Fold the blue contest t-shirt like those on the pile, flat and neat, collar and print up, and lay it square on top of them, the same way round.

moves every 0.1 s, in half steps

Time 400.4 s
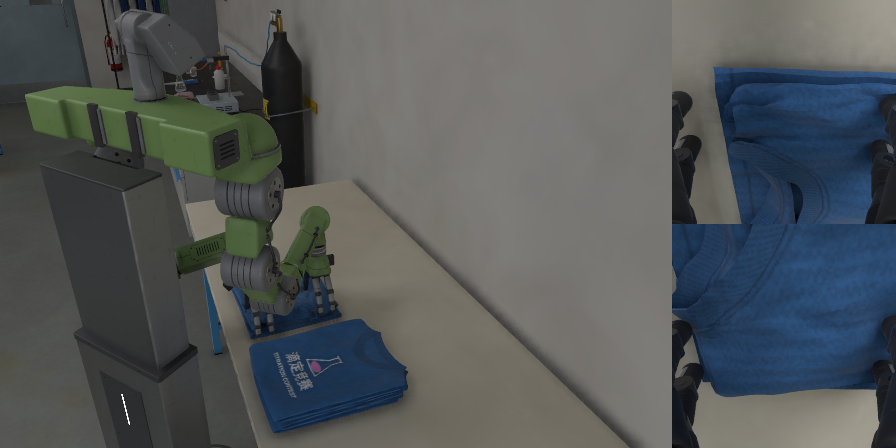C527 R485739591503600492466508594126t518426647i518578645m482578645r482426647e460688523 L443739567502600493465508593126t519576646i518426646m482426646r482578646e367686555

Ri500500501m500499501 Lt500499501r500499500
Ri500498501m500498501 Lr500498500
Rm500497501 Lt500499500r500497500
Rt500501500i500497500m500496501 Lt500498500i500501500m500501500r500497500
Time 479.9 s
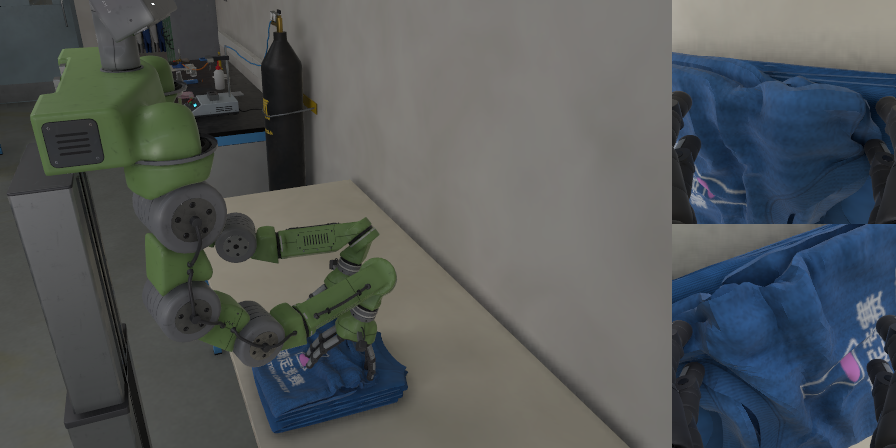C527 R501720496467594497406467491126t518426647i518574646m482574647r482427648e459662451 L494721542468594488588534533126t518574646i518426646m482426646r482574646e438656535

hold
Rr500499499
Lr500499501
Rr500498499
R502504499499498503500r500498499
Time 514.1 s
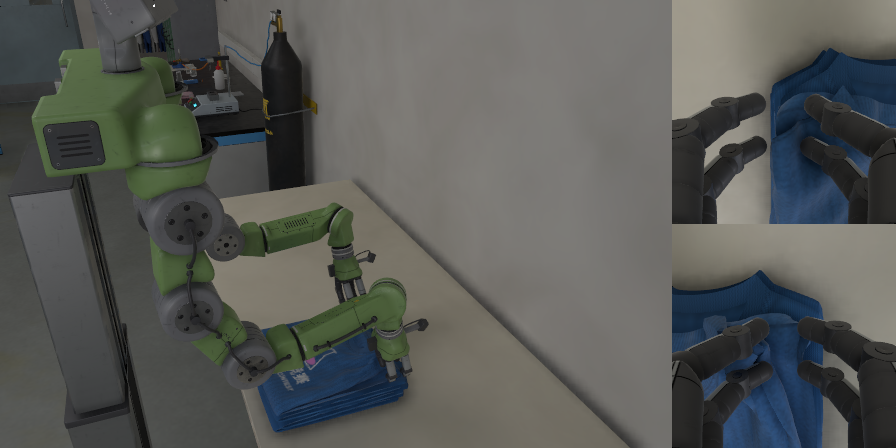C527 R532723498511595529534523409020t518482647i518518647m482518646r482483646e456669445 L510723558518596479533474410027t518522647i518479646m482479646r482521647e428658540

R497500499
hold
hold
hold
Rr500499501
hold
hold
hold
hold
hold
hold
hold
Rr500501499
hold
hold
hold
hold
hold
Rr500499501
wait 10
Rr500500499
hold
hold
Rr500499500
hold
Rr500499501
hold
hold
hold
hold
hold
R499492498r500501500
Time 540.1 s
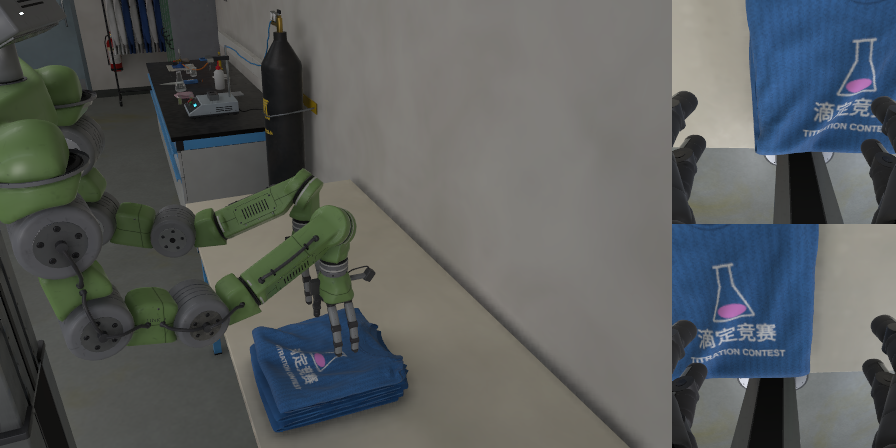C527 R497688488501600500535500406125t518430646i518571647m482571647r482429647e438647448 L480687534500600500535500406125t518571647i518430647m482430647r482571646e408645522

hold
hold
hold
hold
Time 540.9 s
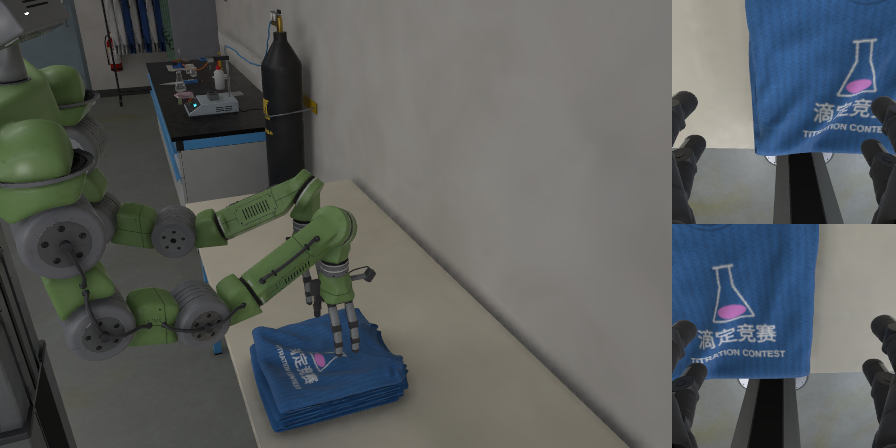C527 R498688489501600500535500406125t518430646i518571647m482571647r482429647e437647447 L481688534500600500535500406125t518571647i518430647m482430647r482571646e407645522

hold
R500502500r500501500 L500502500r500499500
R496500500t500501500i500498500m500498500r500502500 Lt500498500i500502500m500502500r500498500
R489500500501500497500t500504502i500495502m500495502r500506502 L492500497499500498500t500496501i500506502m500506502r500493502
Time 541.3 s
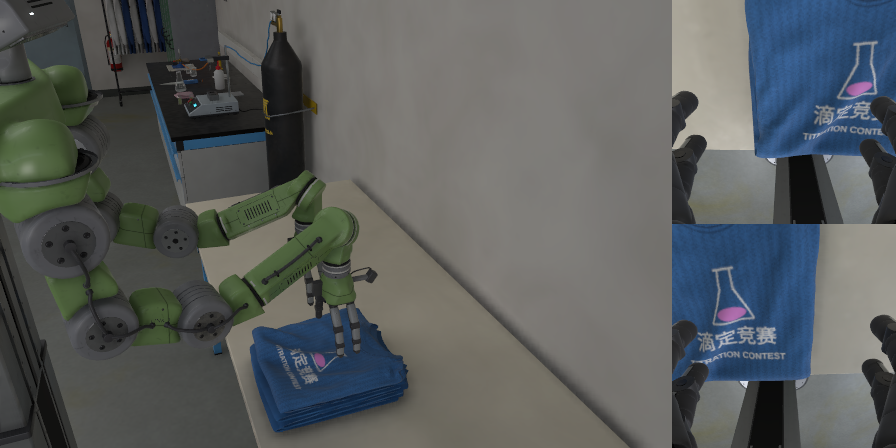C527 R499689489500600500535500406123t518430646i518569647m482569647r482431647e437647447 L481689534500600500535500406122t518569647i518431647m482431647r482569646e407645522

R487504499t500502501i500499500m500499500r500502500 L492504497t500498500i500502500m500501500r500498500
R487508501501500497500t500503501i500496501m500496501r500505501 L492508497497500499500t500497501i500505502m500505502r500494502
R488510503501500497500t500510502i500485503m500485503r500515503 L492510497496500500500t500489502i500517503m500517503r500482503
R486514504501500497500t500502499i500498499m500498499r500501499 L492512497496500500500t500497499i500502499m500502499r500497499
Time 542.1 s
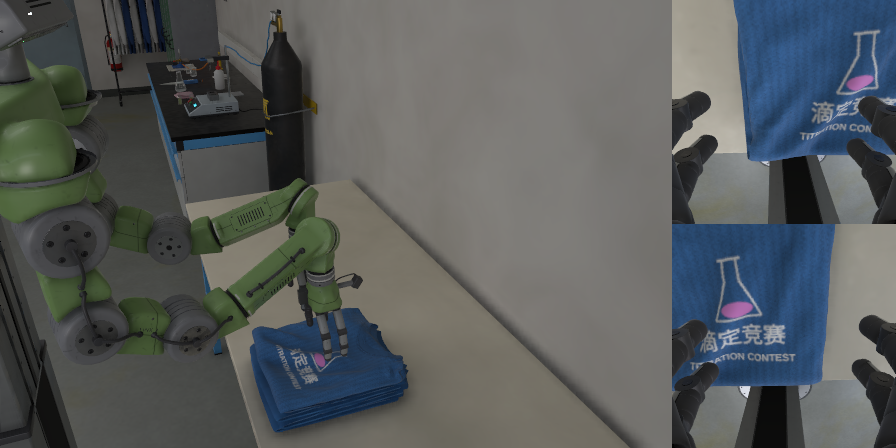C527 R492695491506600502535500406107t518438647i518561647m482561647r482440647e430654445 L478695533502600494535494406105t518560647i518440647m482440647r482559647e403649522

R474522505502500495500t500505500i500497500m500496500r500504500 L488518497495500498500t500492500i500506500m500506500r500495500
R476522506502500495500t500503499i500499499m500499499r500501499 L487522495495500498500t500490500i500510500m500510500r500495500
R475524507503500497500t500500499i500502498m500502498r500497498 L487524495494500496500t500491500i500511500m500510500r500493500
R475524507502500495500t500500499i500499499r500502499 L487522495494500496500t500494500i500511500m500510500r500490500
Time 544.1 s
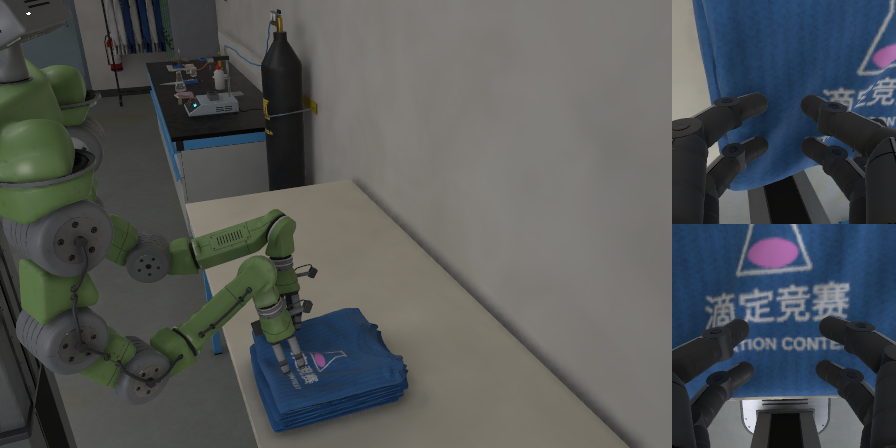C527 R471717498522597508534500406047t518469646i518532647m482532646r482469646e409668434 L468716529509597475533474409023t518519647i518480647m482480647r482521647e389662522

R496504500i500499500 L497502497t500499500i500501500m500501500r500497500
R496508500499500498500 L499508498
R497514499 L499514498
R499516498 L497516499503500501500
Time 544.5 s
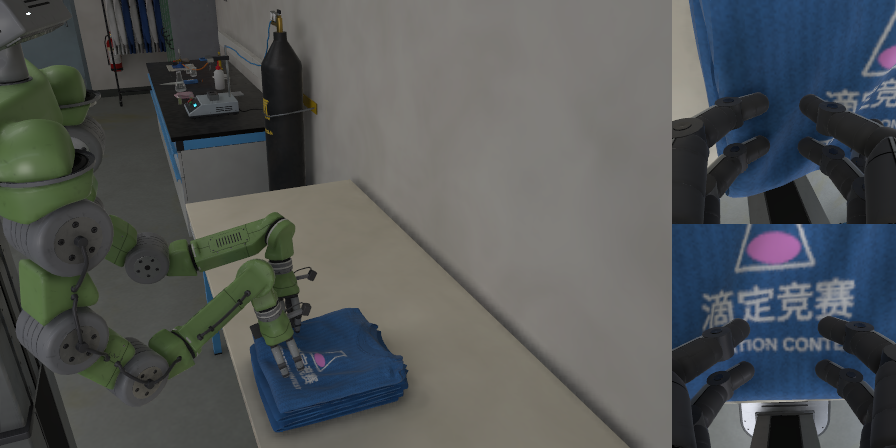C527 R470719498523597508534499406048t518468647i518532647m482532647r482468647e408668434 L467718529509596475533474409021t518518647i518481647m482481647r482519647e388662522

R499518498 L497516499
R499518498497500499500 L499516498
R497518499 L499516498
R497518499 L499516498503500501500
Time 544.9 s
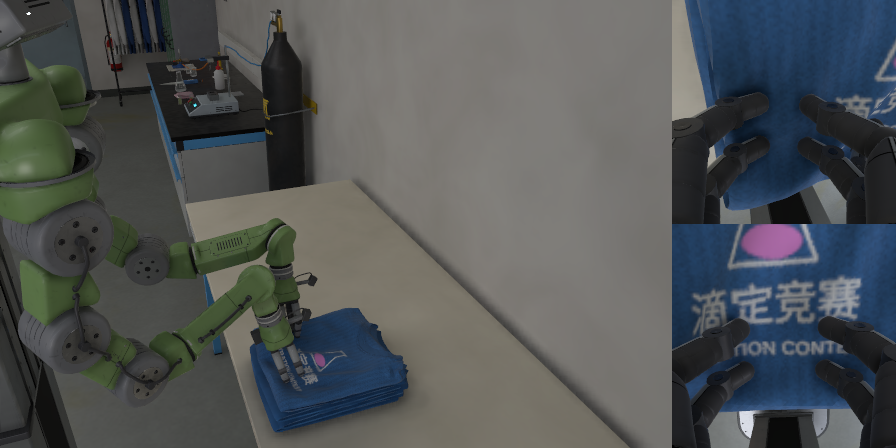C527 R470724498523597506534498406048t518468647i518532647m482532647r482468647e408669434 L468722529508597476533475409021t518518647i518481647m482481647r482519647e388663522

R497516499 L497514499
R497510497 L499508503
R494504496 L498504505
R493502494500500500500m500499500 L498502505
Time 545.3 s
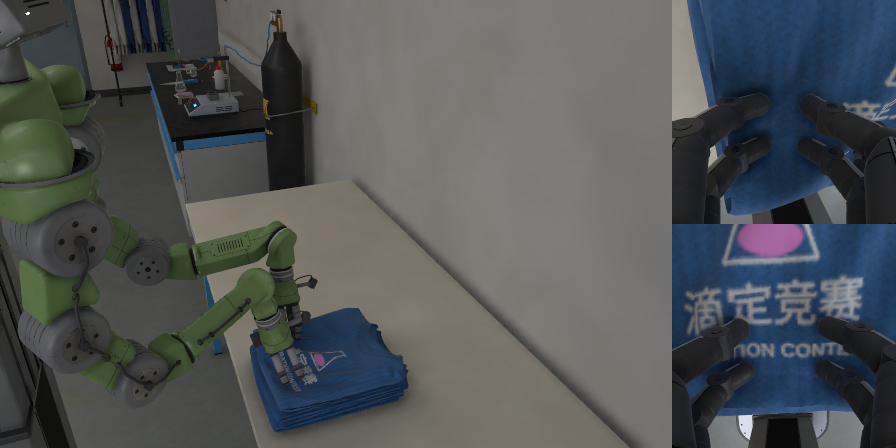C527 R470725498523597506535498406048t518468647i518532647m482532646r482468647e408669433 L467724530508597477534476409020t518518647i518482647m482482647r482519647e389663522

R493504494 L498502505i500499500m500499500
R491504495500500500500 L498500505
R491502495 L498500505
R490502493 L498500505m500498500
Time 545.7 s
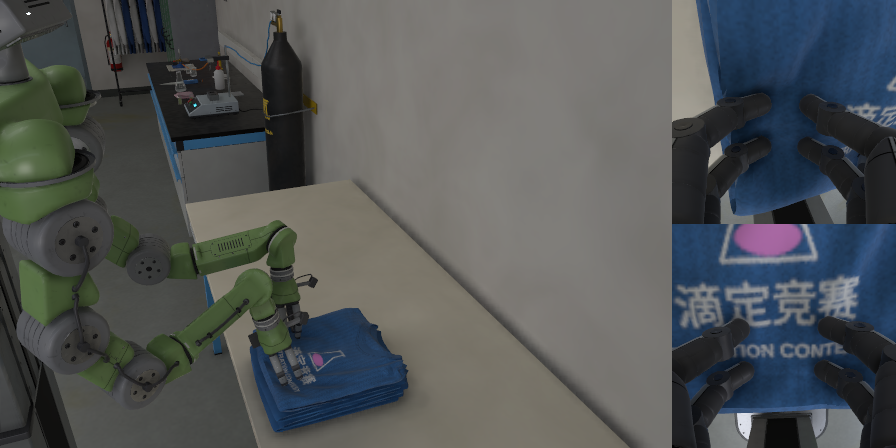C527 R469725497524597506535497406048t518468647i518532647m482531646r482468647e407669433 L468724531508597477534476409019t518518647i518483646m482483646r482519647e389663522

R490502493m500501501 L498500505i500497501
R491502495 L499500507
R491502495 Lm500497500
Rr500501500 L499500503i500496501
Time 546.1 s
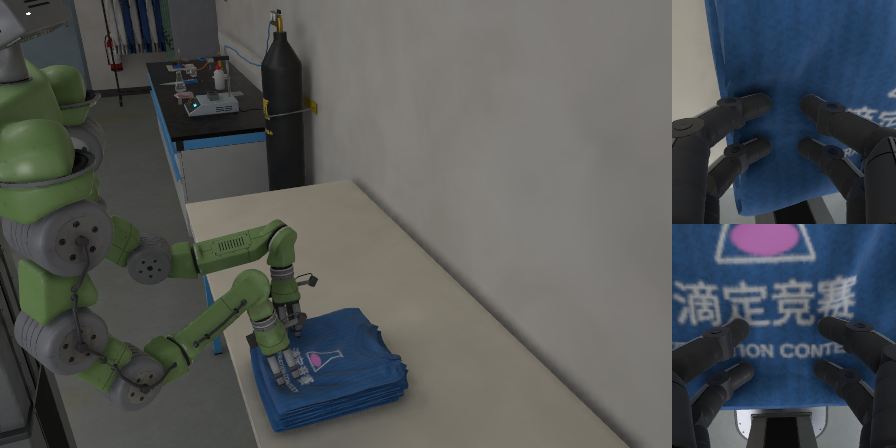C527 R468725497524597506535497406048t518468647i518532647m482531646r482468647e406670432 L468724532508597477533476409020t518518647i518483646m482482646r482519647e389663522

Rm500502501 Lm500497501
Lm500497501
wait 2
R494494496 L498490501i500496501m500497501
R494484496m500502501 L498480501
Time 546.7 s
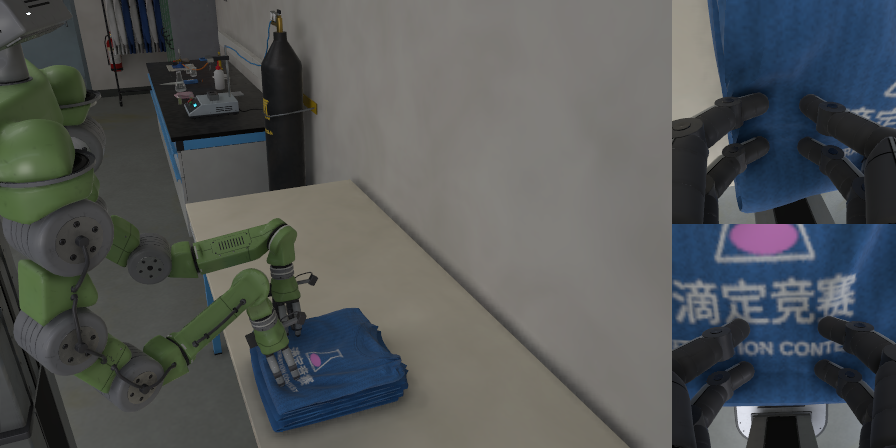C527 R468724496523597506535498406048t518468647i518532647m482532647r482468647e406670431 L468723533508597477534476409022t518518647i518480647m482480646r482519647e389663523

R497478497m500502500 L498476501m500498501
R499476498 L500476500i500501500m500501500
R497474499m500500499 L500476500
R497476499t500499500r500499500 L500476500t500501500
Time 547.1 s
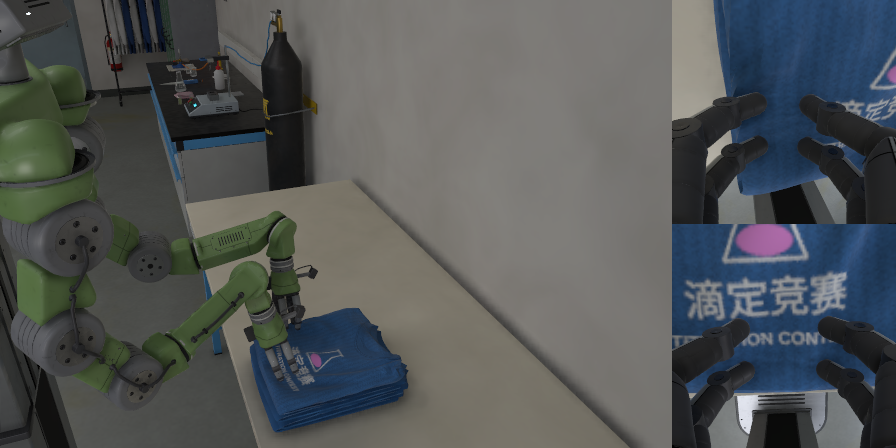C527 R467719496523597506535498406048t518468647i518532647m482533647r482468647e406669431 L468718533508597477534476409022t518518647i518480647m482480647r482519647e389662523

R500484500 L500484500
R502492499t500498500i500501500m500501500r500498500 L500490500502500499500t500502500i500499500m500499500r500502500
R505492498 L502490499
R507488497501500497500t500497500i500503500m500502500r500497500 L504488498503500497500t500502500m500498500r500502500
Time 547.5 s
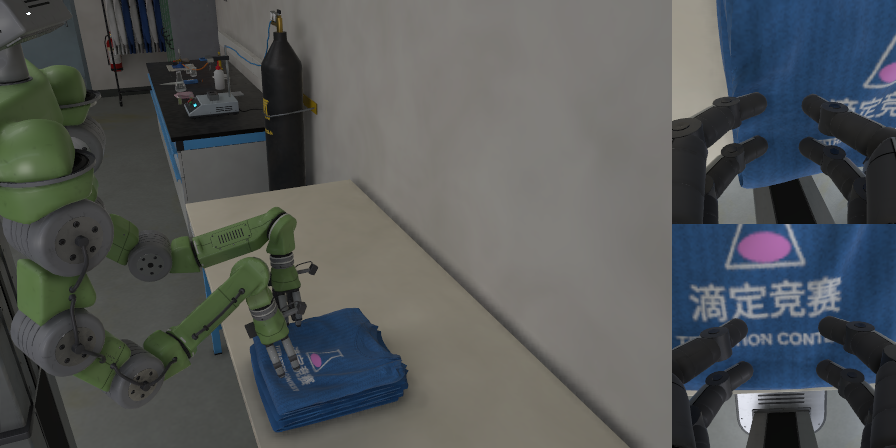C527 R468717496524597506535498406050t518467647i518533647m482533646r482467647e407668432 L468715533509597478533476409025t518520647i518479647m482480647r482520647e390661523

R512484497m500502500 L504484500505500496500t500503500i500497500m500497500r500503500
R514480496501500497500t500498500i500503500m500503500 L505480502505498496500t500502500i500498500m500498500r500502500
R518474496501500497500t500497500i500504500m500504500r500496500 L507476501505498496500t500505500i500494500m500495500r500506500
R520470495503500497500i500503500m500503500r500497500 L509472500506500495500t500502500i500498500m500498500r500502500
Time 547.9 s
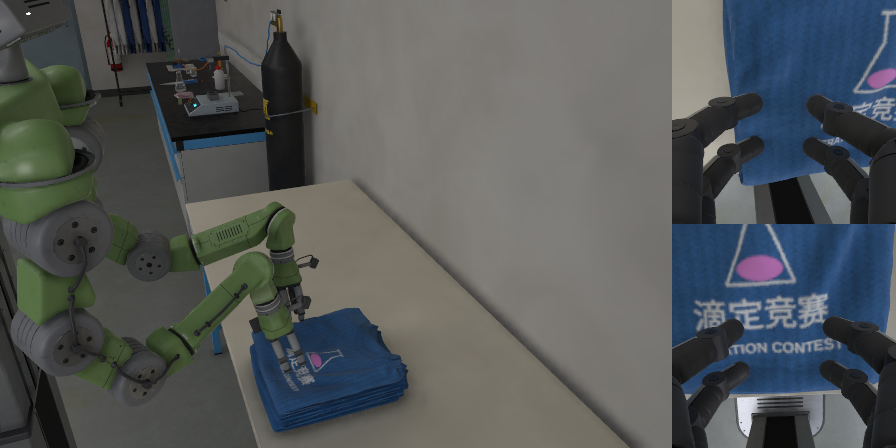C527 R472712496526596507535498406057t518463647i518537647m482537646r482464647e408668433 L470711534513598482533479408033t518524647i518476647m482476647r482524647e389661522

R522468495502500495500t500495500i500505500m500505500r500494500 L512470501506500495500t500506500i500494500m500493500r500506500
R524466494t500498500i500502500m500502500r500498500 L512468501507498492500t500502500i500499500m500498500r500501500
R528464494503500497500t500493500i500507500m500507500r500493500 L514462502509498491500t500506500i500494500m500493500r500507500
R528462494502500495500t500498500i500503500m500503500r500498500 L514460502509500491500t500501500i500498500m500499500r500502500
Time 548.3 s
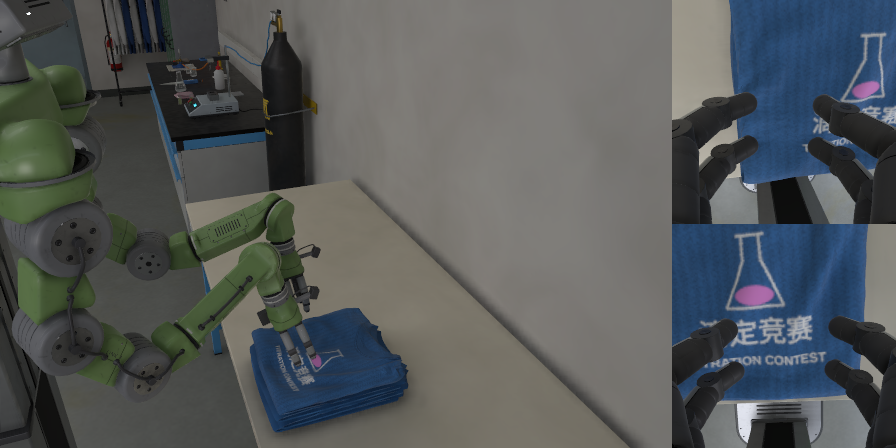C527 R478705495528595509535499406067t518458647i518541647m482541647r482458647e410666434 L474703535518598488533482407042t518529647i518472647m482471647r482529647e389660522

R531458495502500495500t500493500i500507500m500507500r500493500 L514460502509500491500t500506500i500493500m500494500r500507500
R531458495502500495500t500498500i500502500m500503500r500497500 L516460502509498491500t500501500i500498500m500499500r500501500
R532456494502500495500t500493500i500507500m500507500r500492500 L516458502509498491500t500507500i500493500m500493500r500506500
R532456492502500495500t500498500i500503500m500503500r500497500 L514456502509498491500t500502500i500498500m500498500r500502500
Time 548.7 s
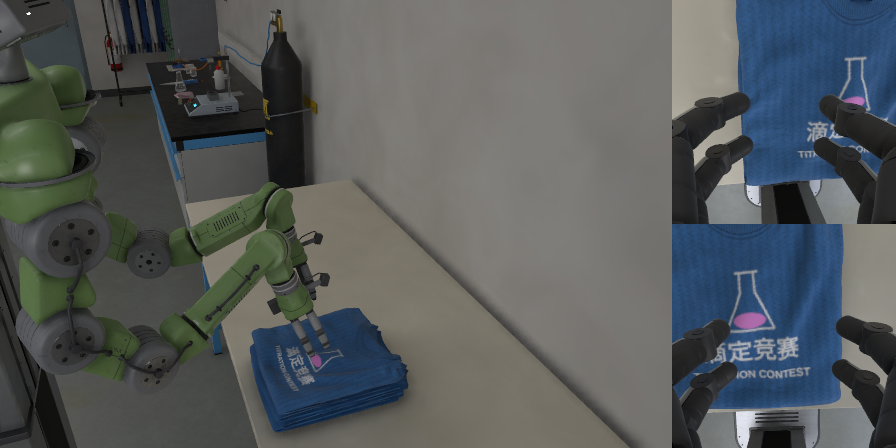C527 R486695494532594511535499406078t518453647i518547647m482547647r482453647e413664436 L478694535525597495533487407051t518534647i518466647m482467647r482533647e391658521

R532456492504500494500t500493500i500508500m500507500r500493500 L514458502509498491500t500507500i500493500m500493500r500507500
R532456494504500494500t500498500i500503500m500502500r500498500 L516458502509500491500t500501500i500498500m500498500r500502500
R531456495502500495500t500493500i500507500m500507500r500493500 L517456503511500491500t500506500i500493500m500493500r500507500
R530458493502500495500t500498500i500502500m500502500r500498500 L514458502509498491500t500502500i500498500m500498500r500502500
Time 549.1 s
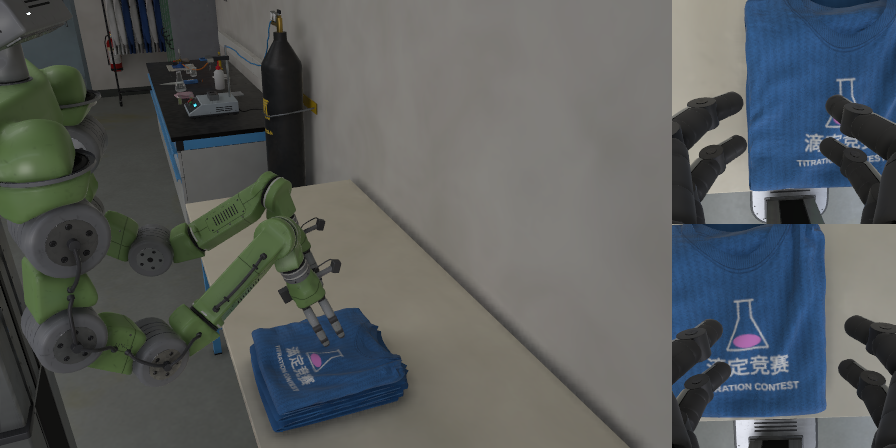C527 R493686492536593513535500406090t518447647i518553647m482552647r482447647e417661438 L481685537531595503533492406061t518539647i518461647m482462647r482538647e392656520

R531458495502500495500t500494500i500506500m500507500r500493500 L514460502509498491500t500507500i500493500m500493500r500507500
R530460493502500495500t500499500i500501500m500501500r500499500 L514462502509498491500t500502500i500498500m500498500r500502500
R526462495502500495500t500494500i500506500m500506500r500494500 L514464502507498492500t500507500i500493500m500493500r500507500
R524464496502500495500t500499500i500502500m500502500r500499500 L512464501507500492500t500502500i500497500m500497500r500503500
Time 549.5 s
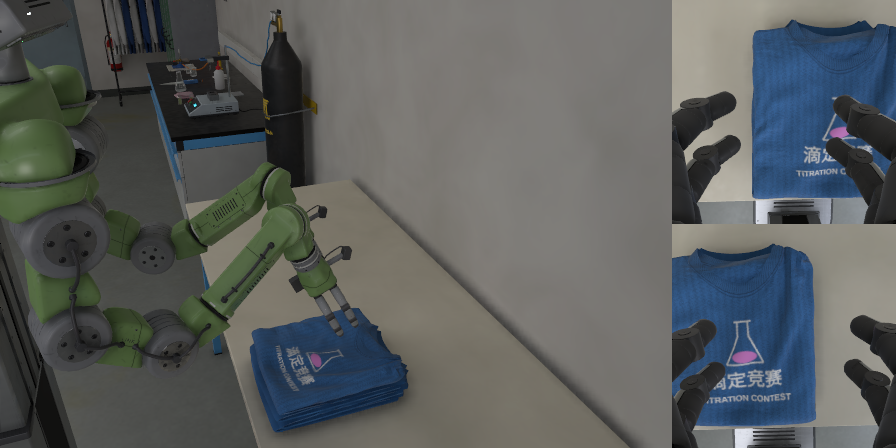C527 R500677491539591514535500406099t518443647i518557647m482557647r482443647e422658440 L485677537537593509534495406072t518544647i518456647m482457647r482543647e394654520

R522468495t500493500i500507500m500507500r500493500 L512468501508500494500t500507499i500492499m500492499r500508499
R520470495501500497500t500499500i500502500m500502500r500498500 L510472502506498495500t500503499i500497499m500497499r500503499
R518474496503500497500t500493500i500507500m500507500r500493500 L507476501506498495500t500508500i500492500m500492500r500508500
R515478495t500498499i500502499m500502499r500498499 L506478499506500495500t500502500i500498500m500498500r500502500
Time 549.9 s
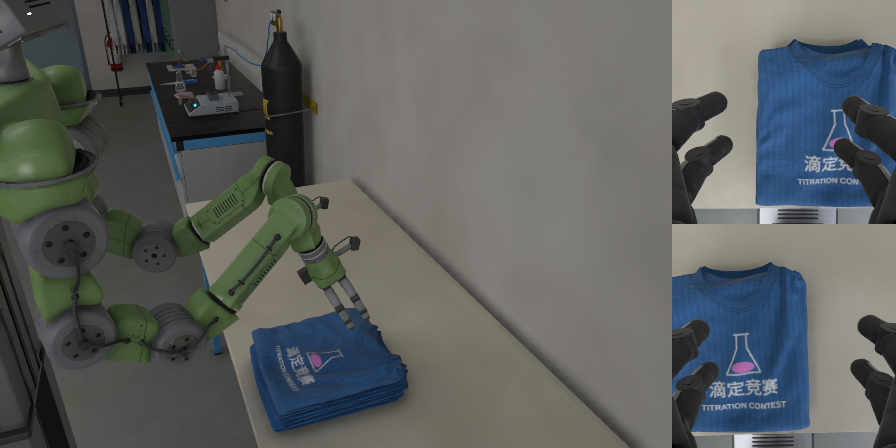C527 R505672491541590515535500406109t518437647i518563647m482563647r482438647e425656442 L488671538540590514535499406085t518551647i518450647m482450647r482550647e396653519

R512482497501500497500t500493499i500507499m500507499r500493499 L504482500505500496500t500506500i500493500m500493500r500507500
R508484499t500499500i500502500m500502500r500498500 L503486501503500497500t500501500i500499500m500498500r500502500
R504490498501500497500t500494500i500507500m500507500r500493500 L502490499t500506500i500493500m500493500r500507500
R501494497t500493501i500508500m500508500r500492500 L500494500t500510500i500490500m500489500r500511500
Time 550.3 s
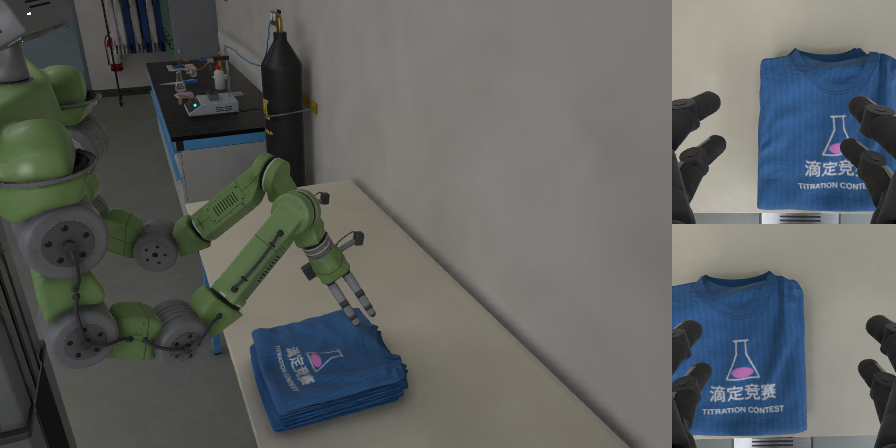C527 R507669490542589516535500406121t518432647i518569647m482569646r482431647e427654442 L489669538542589515534500406095t518555647i518445647m482445647r482555647e397652519

Rt500492500 Lt500515500i500484500m500485500r500515500
Rt500496500 Lt500514501i500483500m500484500r500517500
L499498498t500509501r500511500
R498498501 Lt500506500
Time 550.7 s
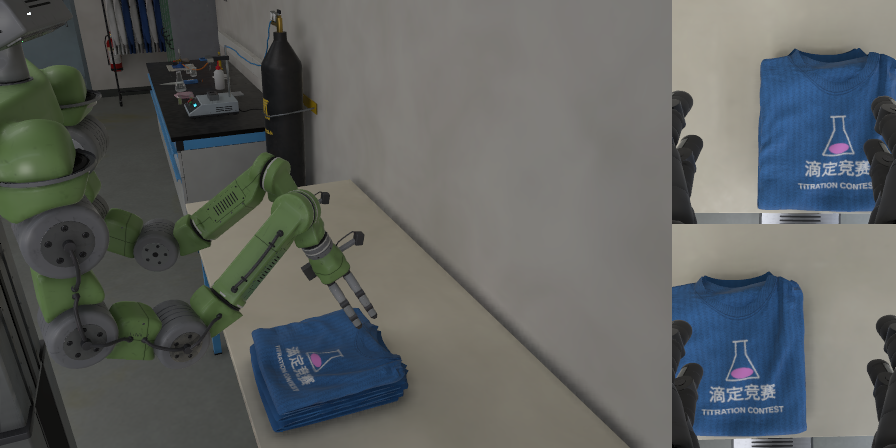C527 R507669490542589516535500406126t518426647i518574647m482574646r482426646e427654442 L489669538542589515534500406126t518572648i518426647m482427647r482574647e397652519

hold
hold
hold
hold
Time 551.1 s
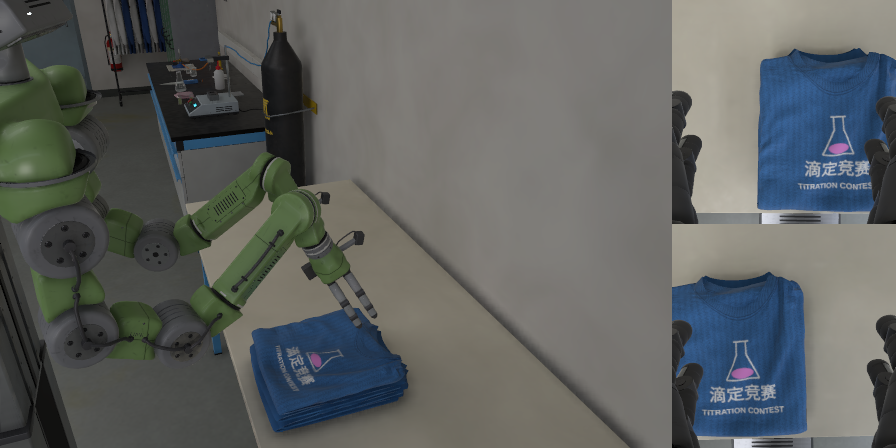C527 R507669490542589516535500406126t518426647i518574647m482574646r482426646e427654442 L489669538542589515534500406126t518574647i518426647m482426647r482574647e397652519

hold
hold
hold
hold
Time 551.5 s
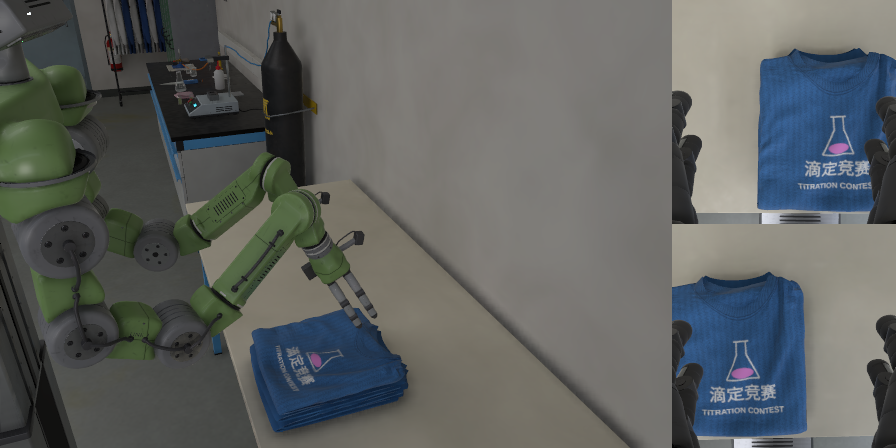C527 R507669490542589516535500406126t518426647i518574647m482574646r482426646e427654442 L489669538542589515534500406126t518574647i518426647m482426647r482574647e397652519

hold
hold
hold
hold
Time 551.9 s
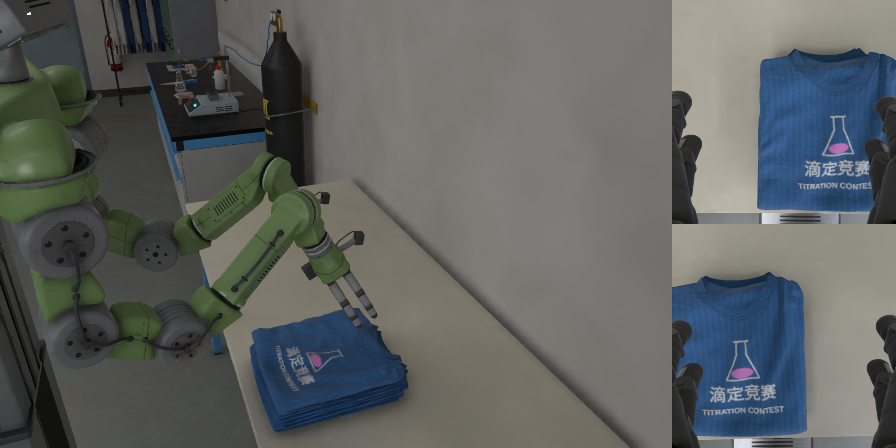C527 R507669490542589516535500406126t518426647i518574647m482574646r482426646e427654442 L489669538542589515534500406126t518574647i518426647m482426647r482574647e397652519

done
